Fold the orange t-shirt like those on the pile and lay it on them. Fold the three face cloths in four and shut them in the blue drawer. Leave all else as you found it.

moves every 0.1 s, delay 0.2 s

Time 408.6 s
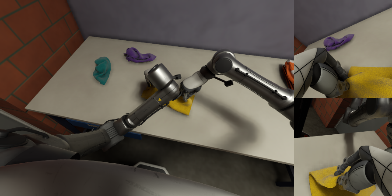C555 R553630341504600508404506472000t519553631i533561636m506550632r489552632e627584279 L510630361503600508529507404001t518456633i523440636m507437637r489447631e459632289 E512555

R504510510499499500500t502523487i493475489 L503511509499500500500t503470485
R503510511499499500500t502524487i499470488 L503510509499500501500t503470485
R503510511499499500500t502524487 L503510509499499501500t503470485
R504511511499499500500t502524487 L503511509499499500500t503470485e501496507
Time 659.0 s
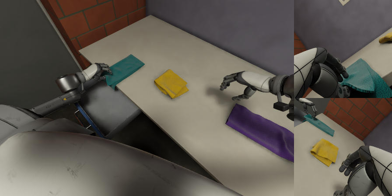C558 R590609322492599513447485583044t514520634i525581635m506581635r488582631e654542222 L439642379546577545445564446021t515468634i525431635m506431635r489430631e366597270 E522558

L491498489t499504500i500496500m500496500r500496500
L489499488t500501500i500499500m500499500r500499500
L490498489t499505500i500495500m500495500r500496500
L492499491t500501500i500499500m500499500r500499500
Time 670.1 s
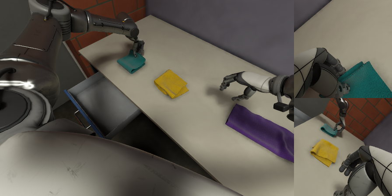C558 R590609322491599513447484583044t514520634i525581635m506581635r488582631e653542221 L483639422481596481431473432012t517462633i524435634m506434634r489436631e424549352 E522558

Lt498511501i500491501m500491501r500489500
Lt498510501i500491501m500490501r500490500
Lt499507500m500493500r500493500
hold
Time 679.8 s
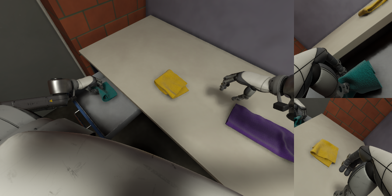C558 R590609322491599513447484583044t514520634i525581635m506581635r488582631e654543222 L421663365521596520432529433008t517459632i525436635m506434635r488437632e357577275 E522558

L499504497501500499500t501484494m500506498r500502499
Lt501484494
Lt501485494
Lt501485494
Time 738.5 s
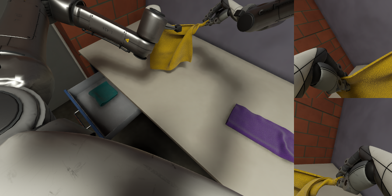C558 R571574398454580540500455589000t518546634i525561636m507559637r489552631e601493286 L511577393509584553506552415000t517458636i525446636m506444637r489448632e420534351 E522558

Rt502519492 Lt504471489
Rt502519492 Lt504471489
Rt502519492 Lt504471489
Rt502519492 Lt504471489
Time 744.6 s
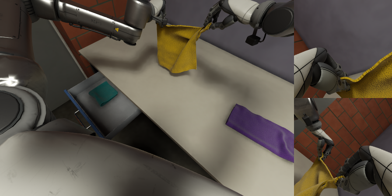C558 R561562369481578559440443556000t518546634i525561636m507558637r489552631e609477266 L519576402529586542471550419000t517458636i525446636m506445637r489448632e409531346 E522558

R499500497510490487500t502519492 Lt504471488
R500499497510491488500t502519492e515514498 Lt504471488
R499500497510490488500t502519492e518517498 Lt504471489
R500500497510490488500t502519492 Lt504471489
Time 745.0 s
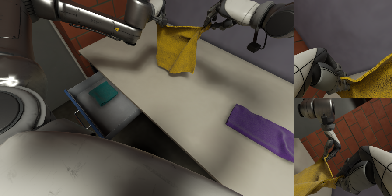C558 R561562369487572568422450538000t518546634i525561636m507558637r489552631e615481264 L519576402529586542471550419000t517458636i525446636m506445637r489448632e409531346 E522558

R501500497510490488500t502519492 Lt504471489
R500500497510491488500t502519492 Lt504471488
R499500498510491488500t502519492 Lt504471488
R499500498510490488500t502519492e514517500 Lt504471488
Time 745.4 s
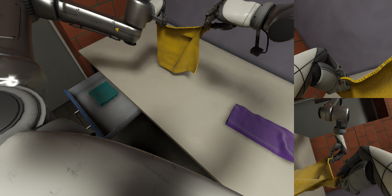C558 R561562369489563576410461519000t518546634i525561636m507557637r489552631e618484263 L519576402529586542471550419000t517458636i525446636m506445637r489448632e409531346 E522558

R500501498510490488500t502519492 Lt504471489
R501501497511490488500t502519492e513516499 Lt504471489
R500500497511490488500t502519492 Lt504471489
R500500497510491488500t502519492 Lt504471488
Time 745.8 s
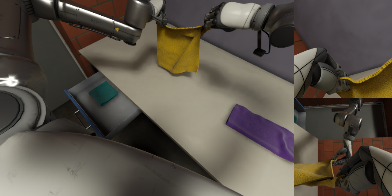C558 R561562369488554583403475503000t518546634i525561636m507557637r489552631e623489262 L519576402529586542470550419000t517458636i525446636m506445637r489448632e409531346 E522558

R500500498510491489500t502519492 Lt504471488
R500501498511490489500t502519492 Lt504471488
R500501498511490489500t502519492e509515501 Lt504471489
R500501498511490488500t502519492 Lt504471489
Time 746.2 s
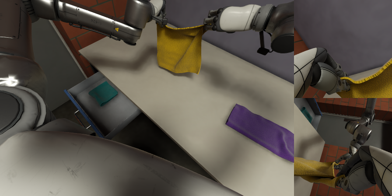C558 R561562369484542589401496484000t518546634i525561636m507557636r489552631e626491262 L519576402529586542471550419000t517458636i525446636m506445637r489448632e409531346 E522558

R501501498511490488500t502519492 Lt504471489
R500500498511490489500t502519492 Lt504471488
R500500498510490489500t502519492 Lt504471488
R500500498511490489500t502519492 Lt504471488
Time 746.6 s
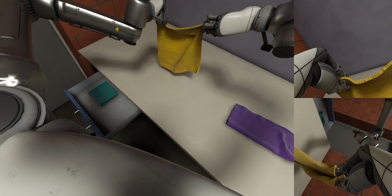C558 R561562369477531592406517471000t518546634i525561636m507557636r489552631e627494261 L519576402529586542471550419000t517458636i525446636m506445637r489448632e409531346 E522558

R501501499511490489500t502519492e501506505 Lt504471489
R501501499511490489500t502519492 Lt504471489
R501500499511489489500t502519492 Lt504471489
R501500499511489489500t502519492 Lt504471488
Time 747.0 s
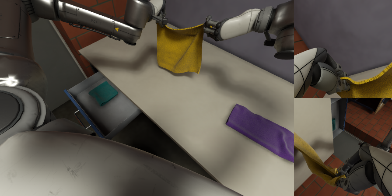C558 R561562369469521593414535463000t518546634i525561636m507557636r489552631e627495262 L519576402529586542471550419000t517458636i525446636m506445637r489448632e409531346 E522558

R501500499511490489500t502519492e499503505 Lt504471488
R501500499511490489500t502519492e502507504 Lt504471488
R502500499510490490500t502519492 Lt504471489
R502500499507493494500t502519492 Lt504471489
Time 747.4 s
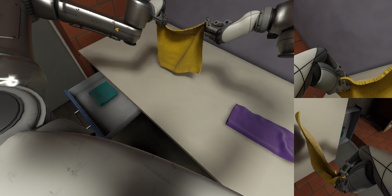C558 R561562369457513589428555458000t518546634i525561636m507557636r489552631e627496263 L519576402529586542471550419000t517458636i525446636m506445637r489448632e409531346 E522558

Rt502519492 Lt504471489
Rt502519492 Lt504471488
Rt502519492 Lt504471488
Rt502519492 Lt504471488
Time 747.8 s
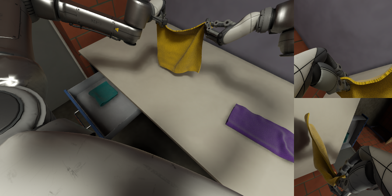C558 R562562369452510587434562457000t518546634i525561636m507557636r489552631e627496263 L519576402529586542471550419000t517458636i525446636m506445637r489448632e409531346 E522558

Rt502519492 Lt504471489
Rt502519492 Lt504471489
Rt502519492 Lt504471489
Rt502519492 Lt504471488
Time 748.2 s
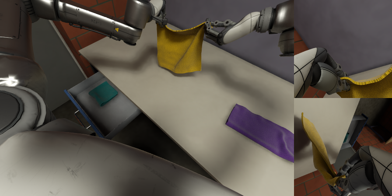C558 R562562369452510587434561457000t518546634i525561636m507557636r489552631e627496263 L519576402529586542471550419000t517458636i525446636m506445637r489448632e409531346 E522558

Rt502519492 Lt504471488
Rt502519492 Lt504471488
Rt502519492 Lt504471489
Rt502519492 Lt504471489
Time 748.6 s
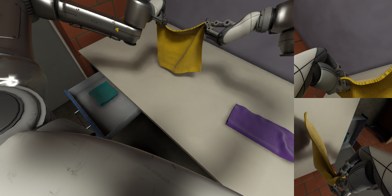C558 R562562369452510587434561457000t518546634i525561636m507557636r489552631e627496263 L519576402529586542471550419000t517458636i525446636m506445637r489448632e409531346 E522558

Rt502519492 Lt504471489
Rt502519492 Lt504471488
Rt502519492 Lt504471488
Rt502519492 Lt504471488
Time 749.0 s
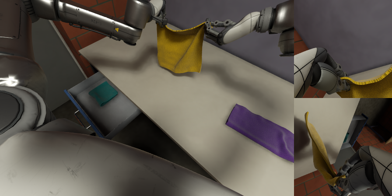C558 R562562369452510587434561457000t518546634i525561636m507557636r489552631e627496263 L519576402529586542471550419000t517458636i525446636m506445637r489448632e409531346 E522558

Rt502519492 Lt504471489
Rt502519492 Lt504471489
Rt502519492 Lt504471489
Rt502519492 Lt504471488
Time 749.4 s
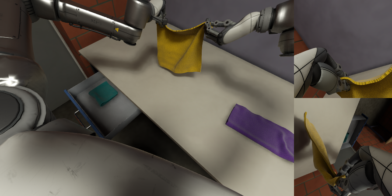C558 R562562369452510587434561457000t518546634i525561636m507557636r489552631e627496263 L519576402529586542471550419000t517458636i525446636m506445637r489448632e409531346 E522558

Rt502519492 Lt504471488
Rt502519492 Lt504471488
R500499498502498498500t502519492 Lt504471489
R500499499506494494500t502519492 Lt504471489
R501499500510491491500t502519492e500506505 Lt504471489
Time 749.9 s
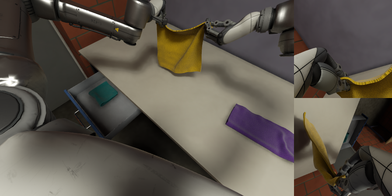C558 R561562369450509586436564457000t518546634i525561636m507557636r489552631e627496263 L519576402529586542471550419000t517458636i525446636m506445637r489448632e409531346 E522558

R501500500511490489500t502519492 Lt504471488
R502500499511489489500t502519492 Lt504471488
R501499499511488490500t502519492 Lt504471488
R501499500511488490500t502519492 Lt504471489
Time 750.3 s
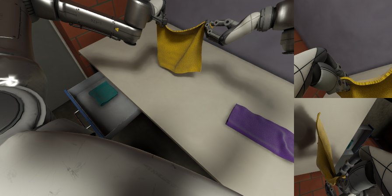C558 R562562369440505580452577459000t518546633i525561636m507557636r489552631e627497264 L519576402529586542470550419000t517458636i525446636m506445637r489448632e409531346 E522558

R501499500511489490500t502519492e500508506 Lt504471489
R501499500511489490500t502519492 Lt504471489
R502500500511489490500t502519492 Lt504471488
R501499500511488490500t502519492 Lt504471488
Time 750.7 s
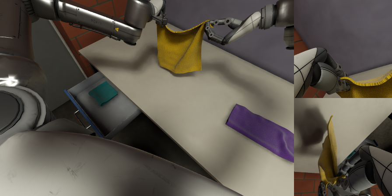C558 R562562369428502569471590466000t518547633i525562636m507557636r489552631e627498266 L519576402529586542471550419000t517458636i525446636m506445637r489448632e409531346 E522558

R501499500511488491500t502519492 Lt504471488
R501498501511489491500t502518492 Lt504471489
R501498501511488490500t502518492 Lt504471489
R501498500511488490500t502518492 Lt504471489
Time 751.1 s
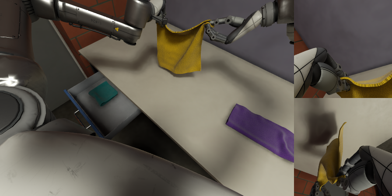C558 R562562369417503556489597478000t518547633i525562636m507557636r489552631e626499267 L519576402529586542471550419000t517458636i525446636m506445637r489448632e409531346 E522558

R500499500510488490500t502518492 Lt504471488
R500499500510488491500t502518492 Lt504471488
R501498501510488491500t502518492 Lt504471488
R501498501511488490500t502518492 Lt504471489
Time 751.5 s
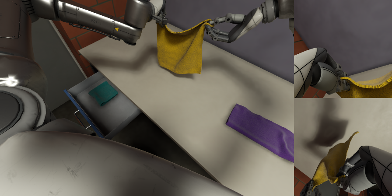C558 R562562369409509541506600493000t518547633i525562636m507557636r489552631e625499269 L519576402529586542471550419000t517458636i525446636m506445637r489448632e409531346 E522558

R500498500511488490500t502518492 Lt504471489
R500498500510487491500t502518492 Lt504471489
R500497500510487491500t502518493 Lt504471488
R500497500510487491500t502518493 Lt504471488
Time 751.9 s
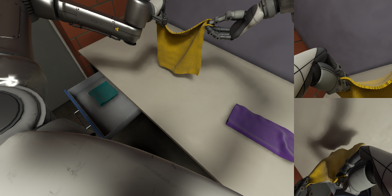C558 R562562370405517525520597511000t518547633i525562636m507557636r489552631e623499271 L519576402529586542471550419000t517458636i525446636m506445637r489448632e409531346 E522558

R500498501510488491500t502518493e493499508 Lt504471488
R499498500510488491500t502518492 Lt504471489
R499497500510487490500t502518492 Lt504471489
R500498500509487490500t502518492 Lt504471489
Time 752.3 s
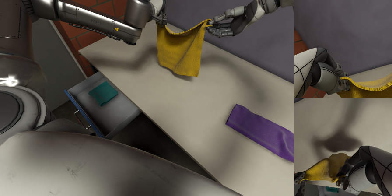C558 R562562370405529508530590532000t518547633i525562636m507557636r489552631e621498273 L519576402529586542471550419000t517458636i525446636m506445637r489448632e409531346 E522558

R500498500509487491500t502518492 Lt504471488
R499498500510487491500t502518493 Lt504471488
R499497500510487491500t502518493 Lt504471488
R499497500510487490500t502518493 Lt504471489
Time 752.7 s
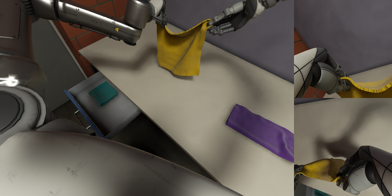C558 R562562370409542495534579551000t518547633i525562636m507557636r489552631e619498275 L519576402529586542471550419000t517458636i525446636m506445637r489448632e409531346 E522558

R500498500510489490500t502518492 L500499498499500500500t504471489
R501499501511491489500t502518492e494494502 L500499497499499501500t504471489
R503500502513493488500t502518492 L499498497498498501500t504471488
R505502503513494488500t502518492 L499498496498498501500t504471488
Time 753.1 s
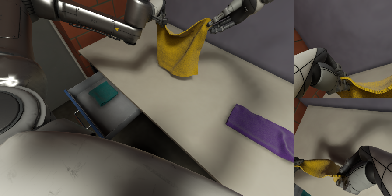C558 R562562370417555489535567566000t518547633i525562636m507557636r489552631e617496275 L519576401528587542471549418000t517458636i525446636m506445637r489448632e410531346 E522558

R507505505513494488500t502518493 L498499495498498501500t504471488
R508506507513494488500t502518493 L499499494498498501500t504471489
R509507507514495488500t502518493 L499499495498498501500t504471489
R508506506514495488500t502518492e503505500 L498499495498498501500t504471489
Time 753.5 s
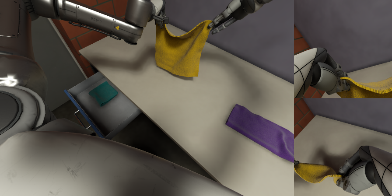C558 R565565373430571493539546580000t518547633i525562636m507557636r489552631e617494275 L518576400526588540473546415000t517458636i525446636m506445637r489448632e410530346 E522558

R507505505513494488500t502518492e502505501 L498499495498498501500t504471488
R507505504513494488500t502518492e499500501 L499499495498498501500t504471488
R506505504513494488500t502518493e497498501 L499499495498498501500t504471488
R506505504513494488500t502518493e499501502 L498500495498498501500t504471489
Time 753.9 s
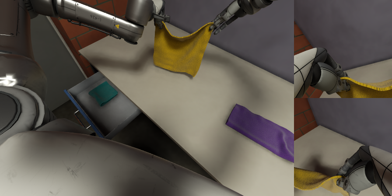C558 R570569377446584505537519591000t518547633i525562637m507557636r489552631e617494274 L517577398523590537475543413000t517458636i525446636m506445637r489448632e411528346 E522558

R505506504513494488500t502518493 L498499495498498501500t504471489
R506506504514494489500t502518493 L499499496498498501500t504471489
R506506503513494488500t502518493 L499499496498498501500t504471488
R506504503512495489500t502518492e489494506 L499499496498498501500t504471488
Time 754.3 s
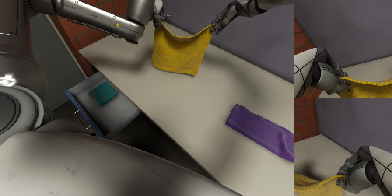C558 R573572380460590518529494596000t518548633i525562637m507557636r489552631e616492273 L516577397521591535477540411000t517458636i525446636m506445637r489448632e411527346 E522558

R503504502510496491500t502518492 L498499496t504471488
R502503501507497494500t502518492 L499499497499499500500t504471489
Rt502518492 Lt504471489
Rt502518492 Lt504471489
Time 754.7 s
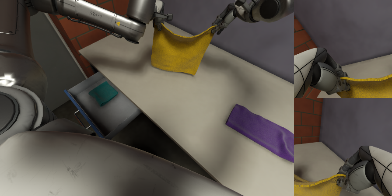C558 R575574382469591527522480595000t518548633i525563637m507557636r489552631e610487275 L516577396520592534479538410000t517458636i525446636m506445637r489448632e412527346 E522558

Rt502518492 Lt504471488
Rt502518492 Lt504471488
Rt502518493 Lt504471488
Rt502518493 Lt504471489
